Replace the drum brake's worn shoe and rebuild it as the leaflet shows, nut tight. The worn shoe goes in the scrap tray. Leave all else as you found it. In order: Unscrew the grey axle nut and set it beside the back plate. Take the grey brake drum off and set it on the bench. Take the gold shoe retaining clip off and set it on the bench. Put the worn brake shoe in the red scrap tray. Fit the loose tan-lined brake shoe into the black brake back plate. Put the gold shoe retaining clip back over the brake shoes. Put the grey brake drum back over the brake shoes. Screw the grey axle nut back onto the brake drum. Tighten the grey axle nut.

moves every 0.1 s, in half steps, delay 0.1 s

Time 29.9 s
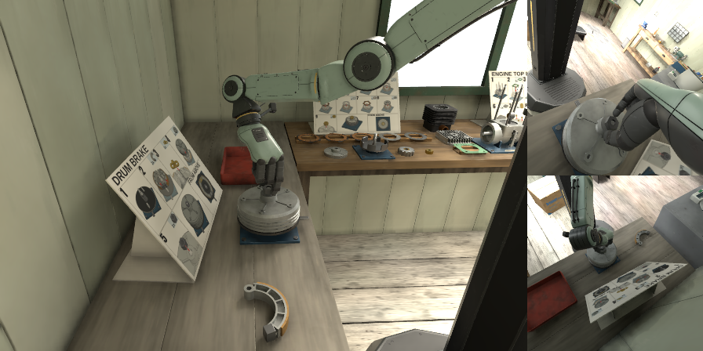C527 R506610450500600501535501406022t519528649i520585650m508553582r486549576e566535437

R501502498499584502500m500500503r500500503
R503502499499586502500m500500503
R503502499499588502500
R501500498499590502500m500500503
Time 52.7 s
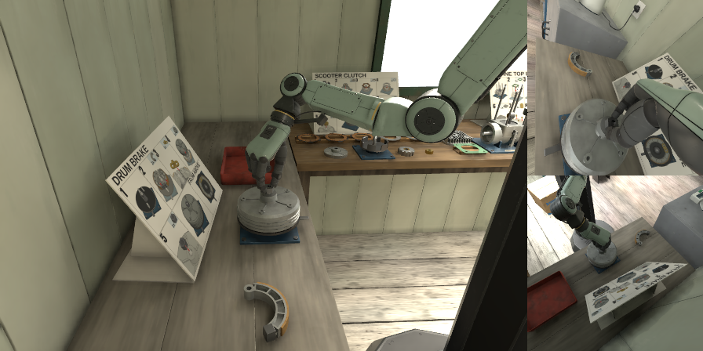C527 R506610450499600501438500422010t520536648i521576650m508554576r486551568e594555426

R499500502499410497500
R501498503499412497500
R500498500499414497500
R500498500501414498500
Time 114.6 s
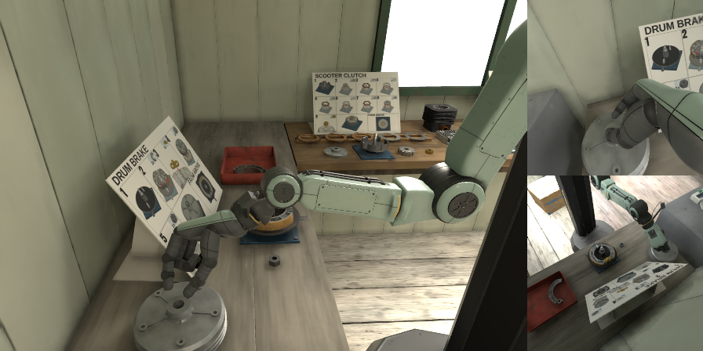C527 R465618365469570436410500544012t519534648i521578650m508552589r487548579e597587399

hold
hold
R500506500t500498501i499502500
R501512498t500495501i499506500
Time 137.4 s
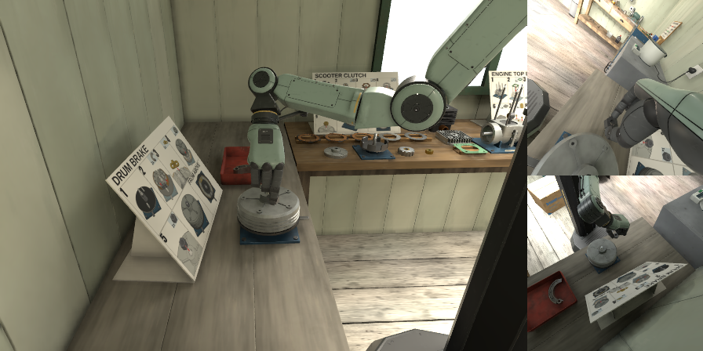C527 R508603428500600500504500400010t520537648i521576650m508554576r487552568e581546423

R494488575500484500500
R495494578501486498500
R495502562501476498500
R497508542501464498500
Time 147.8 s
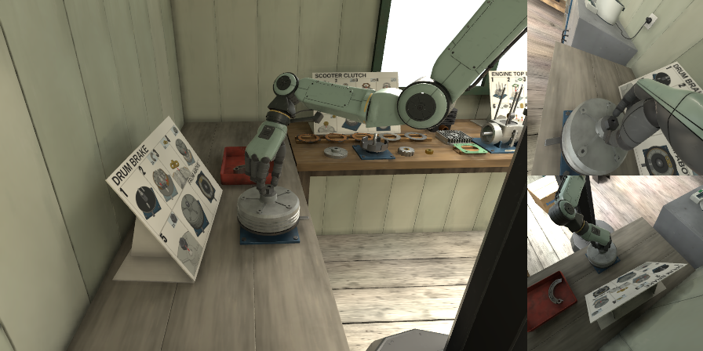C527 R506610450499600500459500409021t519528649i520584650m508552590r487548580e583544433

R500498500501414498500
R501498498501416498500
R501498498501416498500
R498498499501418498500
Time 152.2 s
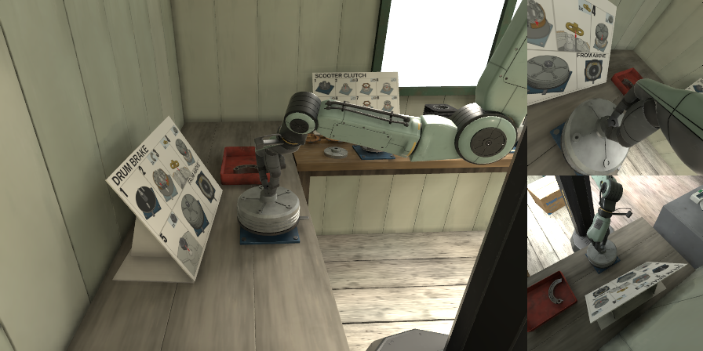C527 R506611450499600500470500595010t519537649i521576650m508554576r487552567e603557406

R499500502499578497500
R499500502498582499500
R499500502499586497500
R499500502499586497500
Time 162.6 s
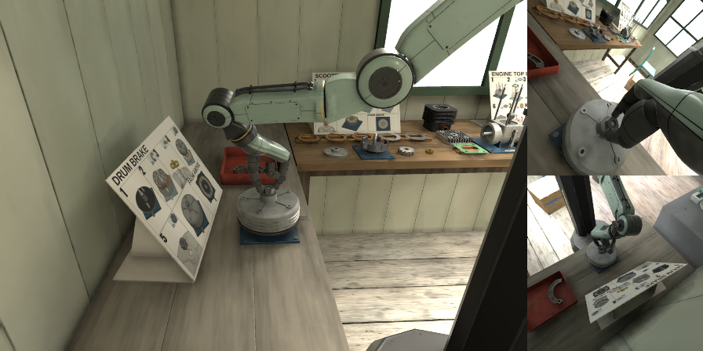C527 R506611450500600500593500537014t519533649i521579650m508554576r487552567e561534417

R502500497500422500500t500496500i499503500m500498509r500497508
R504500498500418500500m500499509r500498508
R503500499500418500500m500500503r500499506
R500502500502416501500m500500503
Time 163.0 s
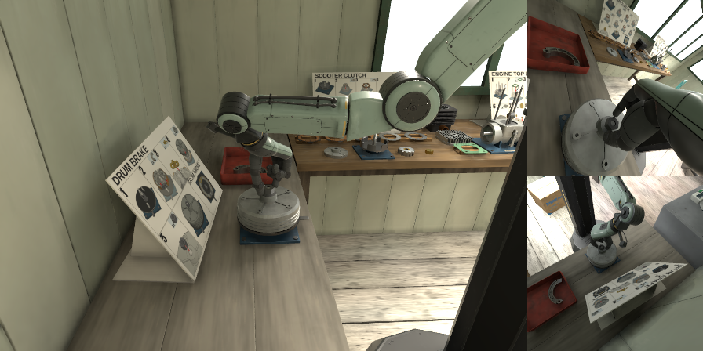C527 R506611450500600499557500582021t520528649i520584650m508552586r487548577e579547409

R500502500502414501500m499500503r500500502
R501500498502414501500
R503498499501418503500m500501502
R503500499501422503500m500501501
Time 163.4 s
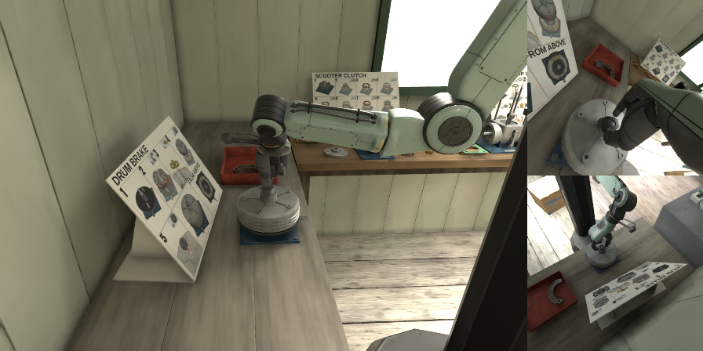C527 R506611450501600500496500600021t520528649i520584650m508552589r487548579e598556407

R502502501501428503500
R500500500499434502500
R500500500499436502500
R500500500501438503500
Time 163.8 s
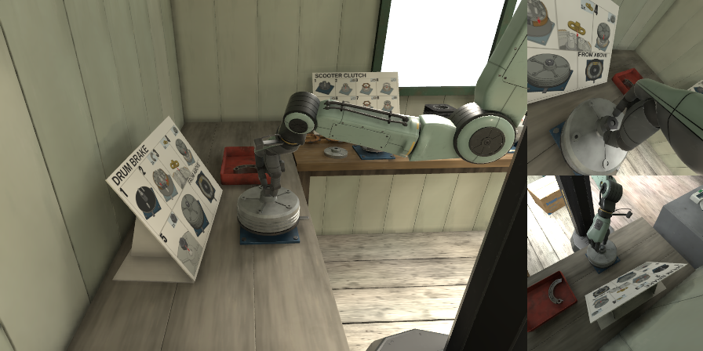C527 R506611450501600499446501584021t520528649i520584650m508552589r487548579e610558407

R503500499501442503500
R500500500499444502500
R500500500500446500500
R499498502499446502500
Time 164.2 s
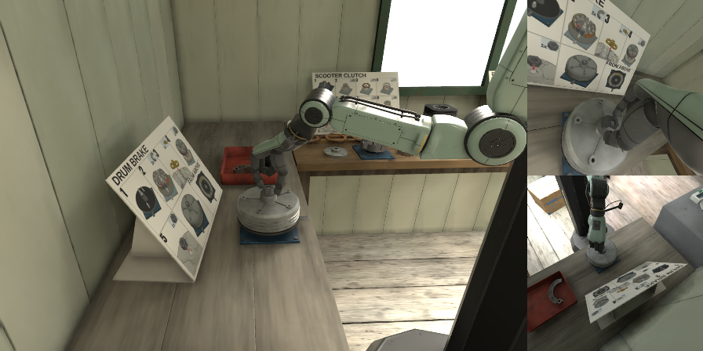C527 R506611450500600500415500553021t520528649i520584650m508552589r487548579e614559407

R500500500499446502500
R500500500499448502500
R500500500500448500500
R502500501498444499500
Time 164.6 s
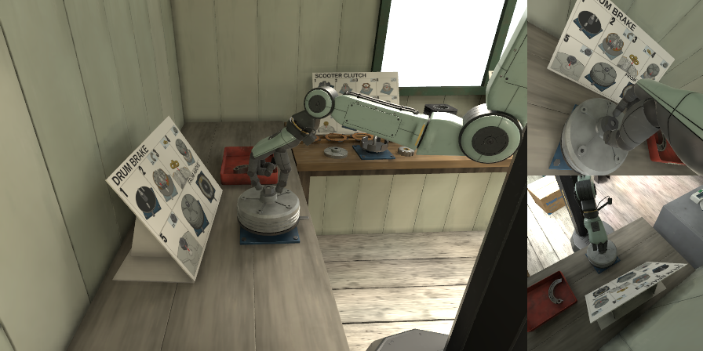C527 R506611450500600500401500515021t520528649i520584650m508552589r487548579e612558410

R499500502498440499500
R499500502498438499500
R500500500498436499500
R500500500500428500500
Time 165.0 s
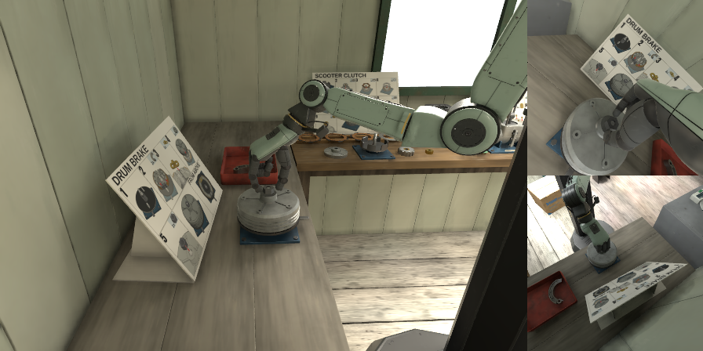C527 R506611450500600500405500470021t520528649i520584650m508552589r487548579e604556418

R500500500500422500500
R500498500498418499500
R500500500498414496500
R499500502499414497500
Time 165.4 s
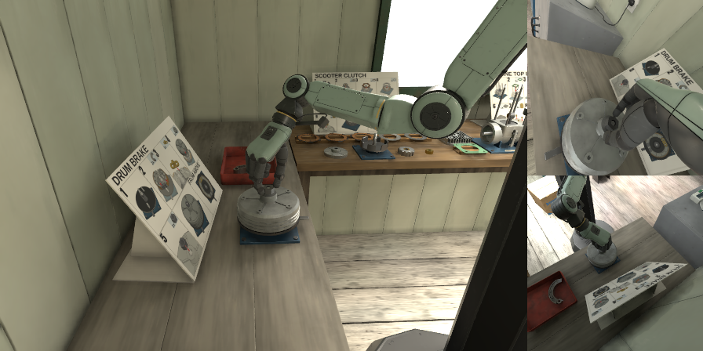C527 R506611450499600501439500421021t520528649i520584650m508552589r487548579e589548429

R500498500499414497500
R501498498499422497500
R501496498499454497500
hold
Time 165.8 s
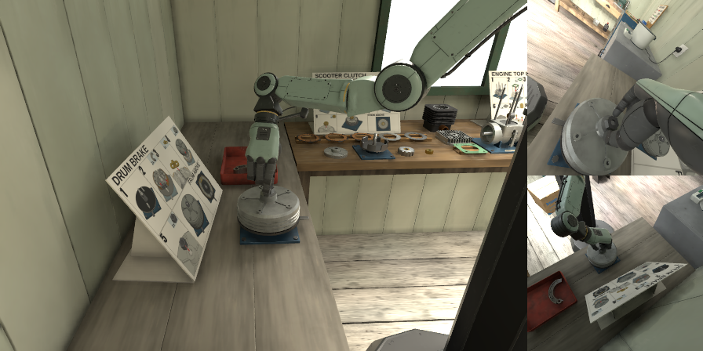C527 R506611450499600500493500400021t520528649i520584650m508552589r487548579e574538436

R503500499501498498500
hold
hold
Rt500503500i500498500
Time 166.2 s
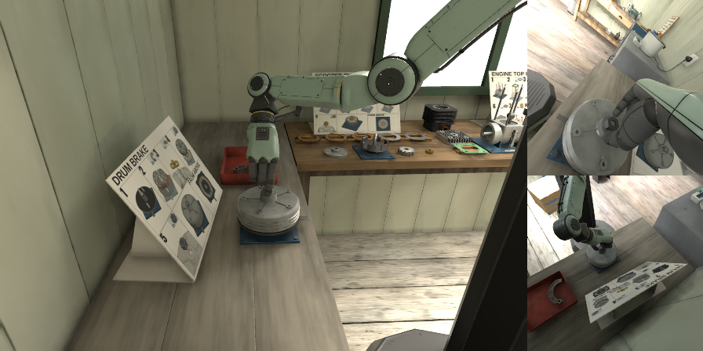C527 R506611450500600500496500400021t520528649i520584650m508552589r487548579e574538436

Rt500506500i501495500
hold
Rt500505500i500495500
Rt500505500i500496500
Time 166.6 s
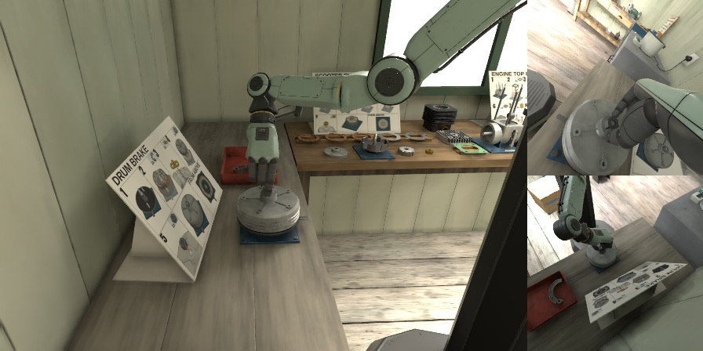C527 R506611450500600500496500400014t520533649i521580650m508552589r487548579e574538436

Rt500501500i500496500
Rt500501500i500499500
R500500500t501511497i502490497m500500498r500500499
Rt502521494i503481494m500500496r500500496
Rt502526491i504476491
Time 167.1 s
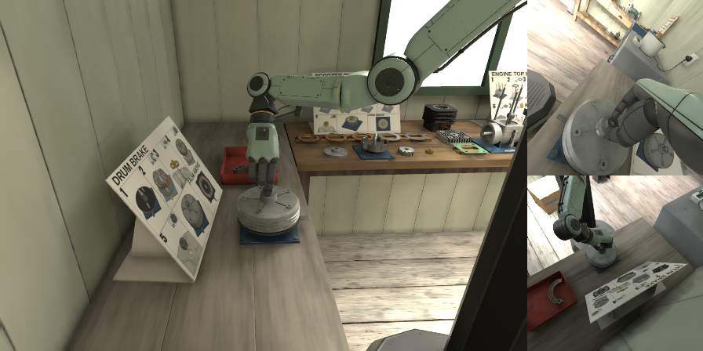C527 R506611450500600500496500400010t520536649i521577650m508552587r487548578e574538436

Rm500500496r500500496
Ri504476491m500500496r500500497
R500498500500502500500m500500496r500500497
Rm500500496r500501497
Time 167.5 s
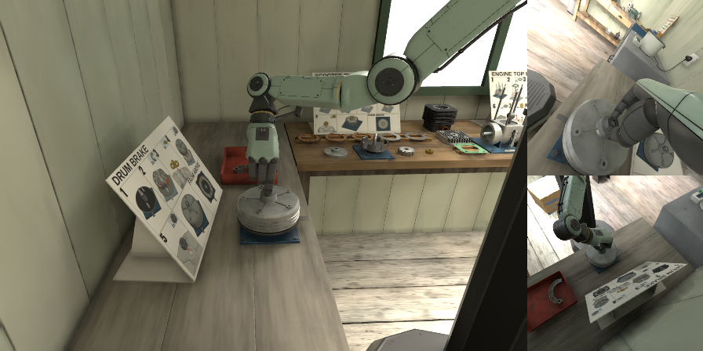C527 R506611450500600500495500400009t520537648i521576650m508553582r487548573e574538436

R500498500500508500500
R500500500500538500500m500500496r500501497
R500500500500570500500
R500498500502584501500t503524492m500501497r500501497
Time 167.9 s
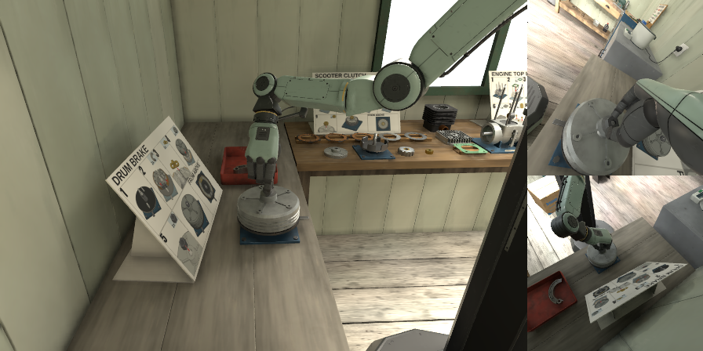C527 R506611450501600500468500405009t519537648i522576650m508553578r487550570e582543433

R500500500502588501500
R500500500501588503500
R500500500501584503500t504525492m500501499r500502499
R500500500500578500500
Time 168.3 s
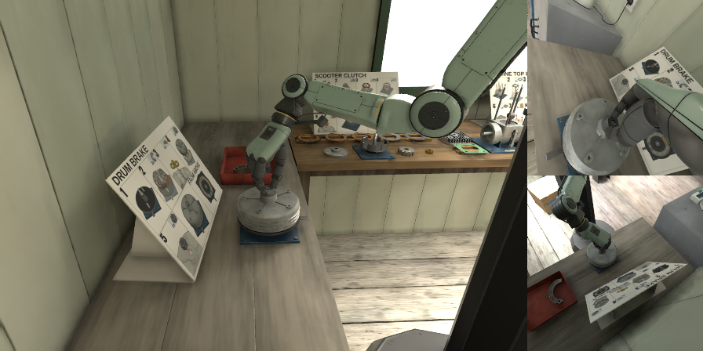C527 R506611450500600500416500445010t519537648i522576650m508554576r487551568e599554422

R500500500500572500500
R500500500502566501500
R500500500502562501500
R500500500502560501500
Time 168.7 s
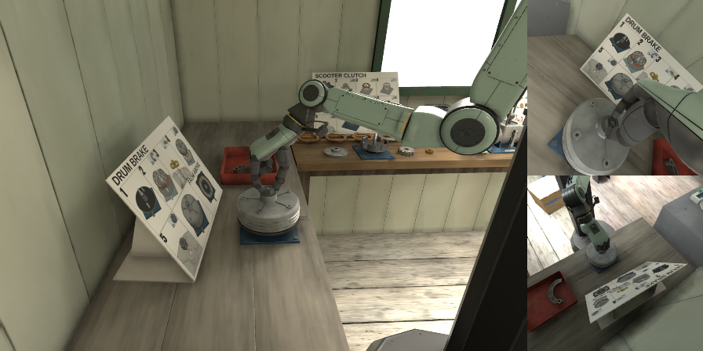C527 R506611450501600500400501494010t520536649i522576650m508554576r487552567e609558413

R500500500502556501500
R500500500502554501500
R500498500500552500500
R500500500500552500500
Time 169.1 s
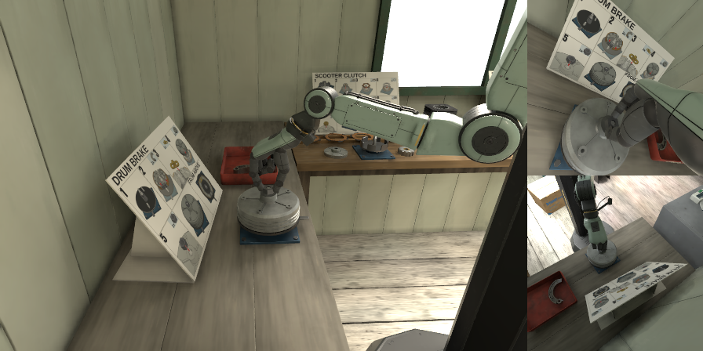C527 R506611450500600500406500535010t520537649i522576650m508554576r487552567e614559408

R500500500500554500500
R500498500502554501500
R500500500500554500500
R500500500500556500500
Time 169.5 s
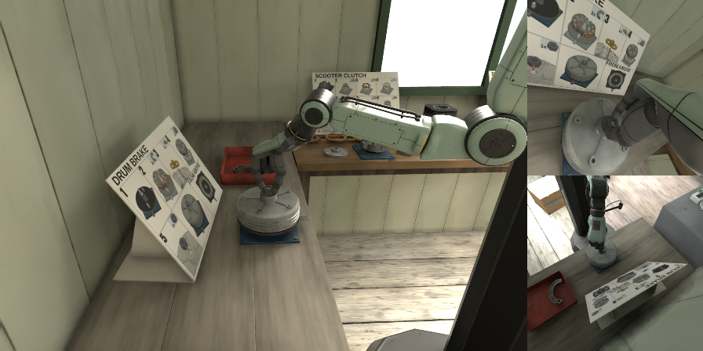C527 R506611450500600500428500570010t519536649i522576650m508554576r487552567e613559407

R500500500501560498500
R500500500501562498500t505525491i503477492
R500500500500566500500
R500500500500570500500
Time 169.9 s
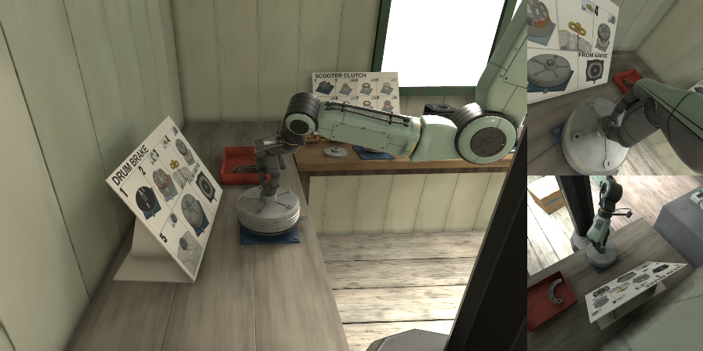C527 R506611450499600500468500595010t520537649i522576650m508554576r487552567e605557406

R499500502499574497500
R499500502499580497500
R500500500498584499500
R500500500498584499500
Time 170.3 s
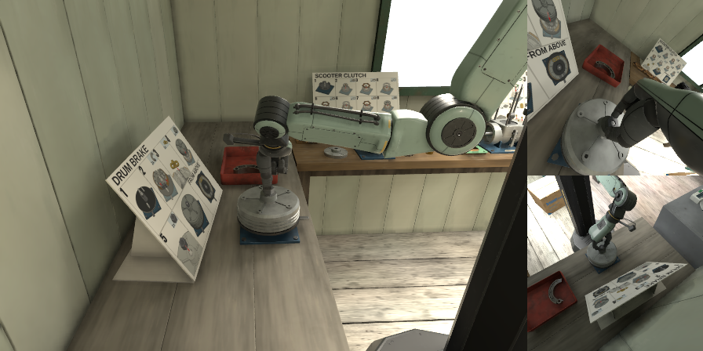C527 R506611450499600500527500596010t520536648i521576650m508554576r487552567e588552407

R499498502499582497500
R499498502499582497500
R500500500498582499500
R499500502496582500500
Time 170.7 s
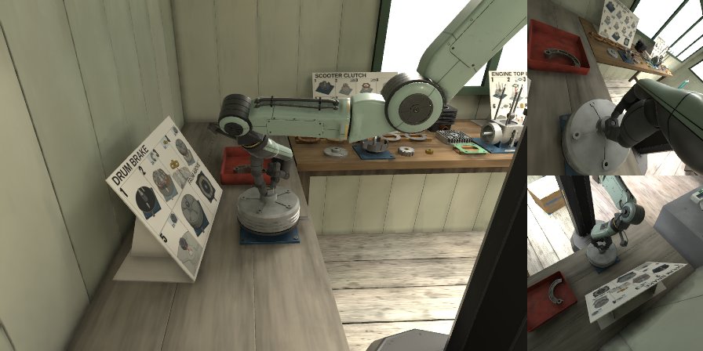C527 R506611450499600502578500562010t520537648i521576650m508554576r487552567e569541412

R502498501497564498500
R502498501497532498500
hold
R502498501497500501500
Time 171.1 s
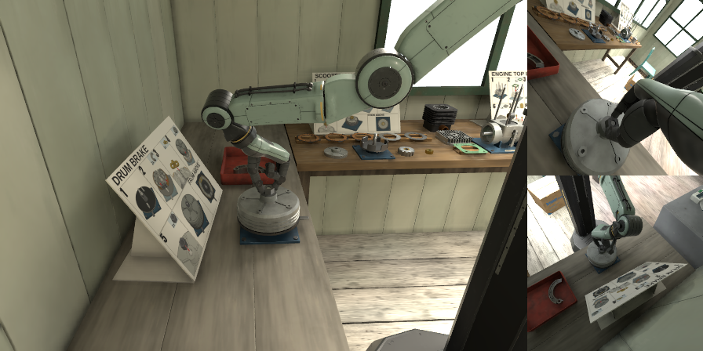C527 R506611450500600501593499536010t520536648i521576650m508554576r487552567e560533416

hold
hold
Rt502513497i501488497
Rt500501500i500500501
Rt500499500i500501500
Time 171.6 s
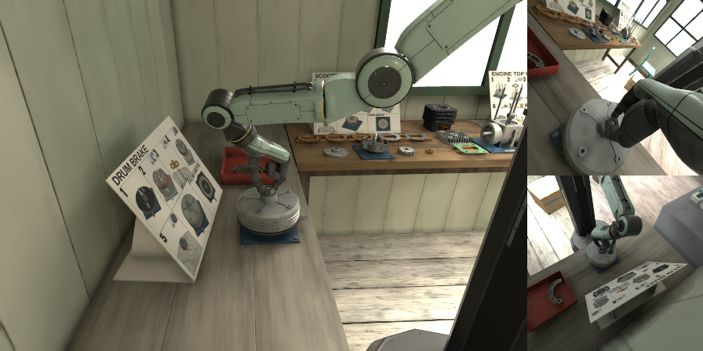C527 R506611450500600500593500537011t520536649i521577650m508554576r487552567e561533416

hold
Rt500500499i500501499
R500500500500494500500
R500500500500466500500t501496500i500505500m500500501r500500501
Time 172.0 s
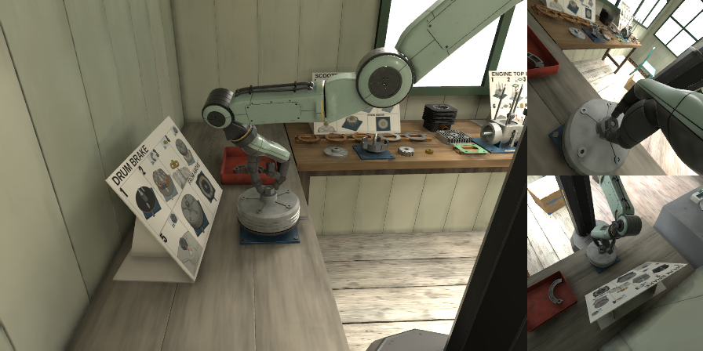C527 R506611450500600500592500538014t520533648i521578650m508554576r487552567e561534416

R501500498500436500500t500494500i499506500m500499506r500498505
R502502497500422500500m500499507r500499506
R501500498502418501500t500498500i499501500m500500507r500499506
R501500498502416501500m500500507r500499506
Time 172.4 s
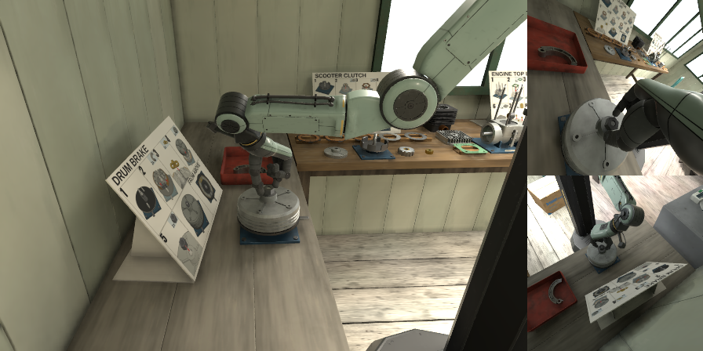C527 R506611450500600499566500576022t520528648i520584650m508553582r487551572e571542411

R502502501502414501500m500499506r500498505
R500502500501412503500r500498504
R501500498499414502500m500500502r500499503
R503500499502420501500
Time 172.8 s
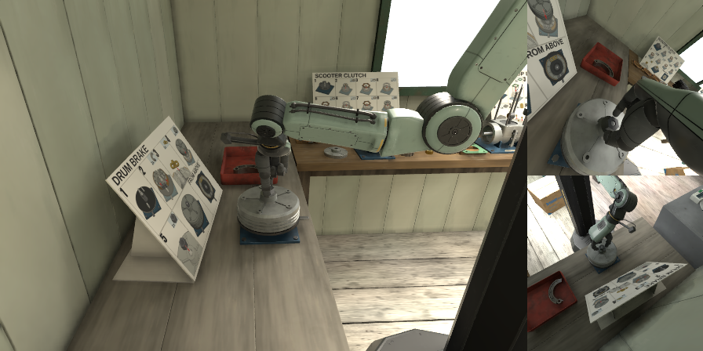C527 R506611450500600499506501600021t520528648i520584650m508552588r487548578e591553407

R500500500501424503500m500500501
R500500500501430503500
R500500500501434503500
R500502500499436502500
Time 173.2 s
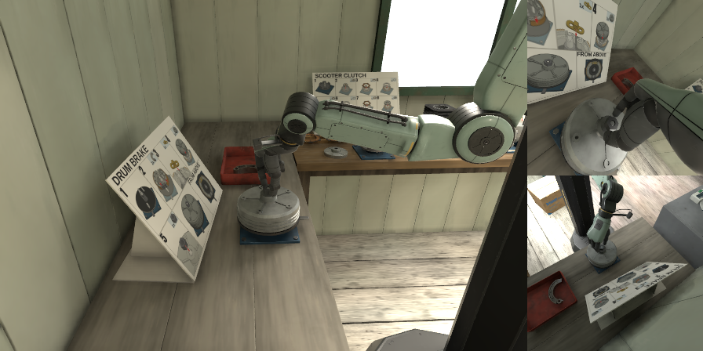C527 R506611450501600500453500588021t520528648i520584650m508552589r487548580e607558407

R500500500499440502500
R500500500499444502500
R500500500499446502500
R500500500499446502500
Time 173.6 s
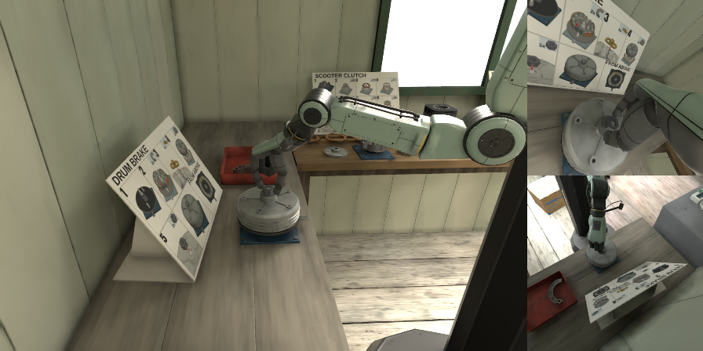C527 R506611450501600500419501559021t520528648i520584650m508552589r487548580e613559407

R499500502499446502500
R501500503499446502500
R500498500499448502500
R500500500500446500500
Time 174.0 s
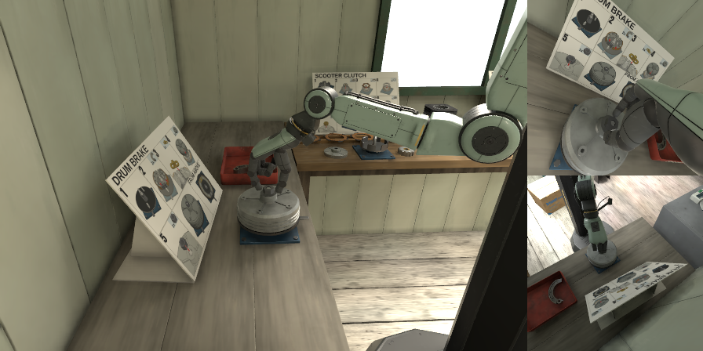C527 R506611450500600500401500517021t520528648i520584650m508552589r487548580e613559410

R500500500500442500500
R499500502498440499500
R500500500498438499500
R500500500498432499500
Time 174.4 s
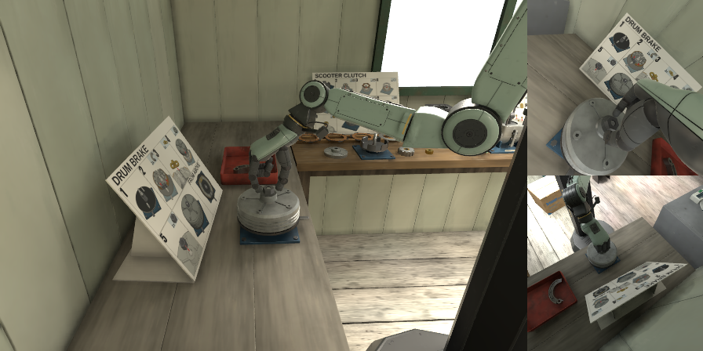C527 R506611450500600501404500471021t520528648i520584650m508552589r487548580e606557416

R502500501498428499500
R499500502498422499500
R499500502498416499500
R500498500499414497500
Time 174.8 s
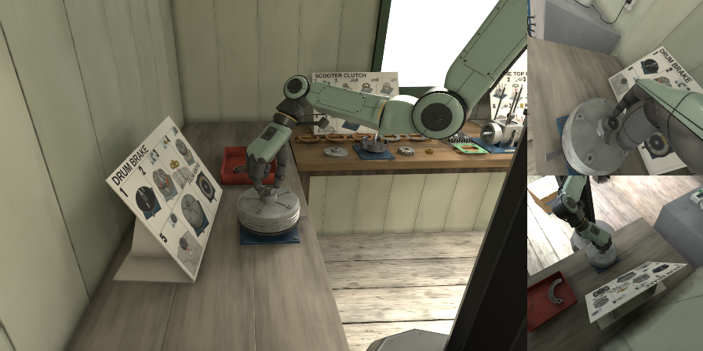C527 R506611450499600500437500423021t520528648i520584650m508552589r487548580e592550427

R500498500499414497500
R500498500499418497500
R501498498499448497500
R501498498
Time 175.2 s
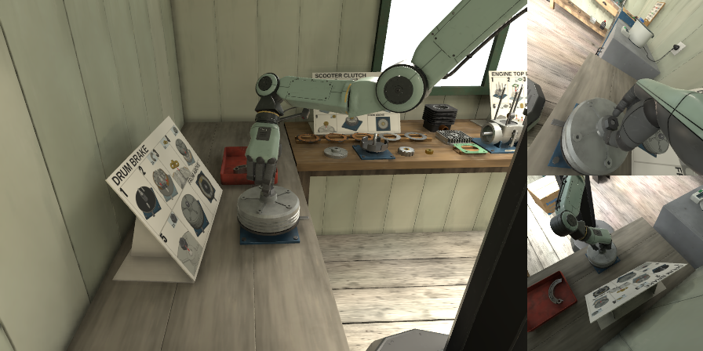C527 R506611450499600500486500401021t520528648i520584650m508552589r487548580e577540435

hold
hold
Rt500501500i500499500
Rt499504500i500496500
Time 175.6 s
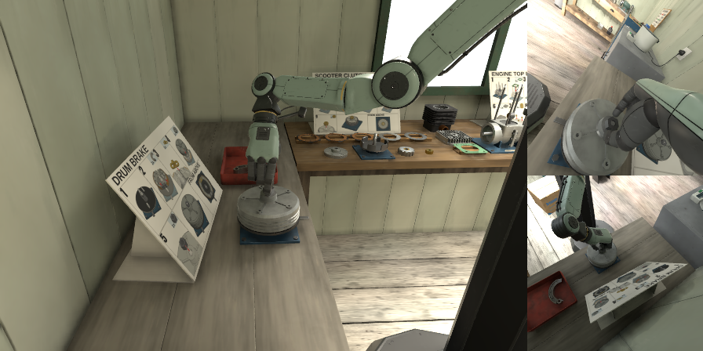C527 R506611450500600500487500401020t520529648i520583650m508552589r487548580e576539435

hold
Rt500504500i501496500
Rt500504500i500496500
Ri500496500
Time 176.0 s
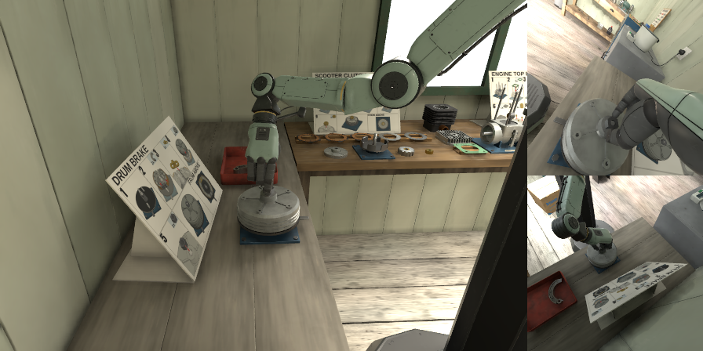C527 R506611450500600500487500401013t519533648i521579650m508552589r487548580e576539435

Rt500503500i500496500
Ri501496499
Rt501512497i502487496m500500497r500500497
Rt502521493i503479492m500500496r500500496
Rt503524492i504477492
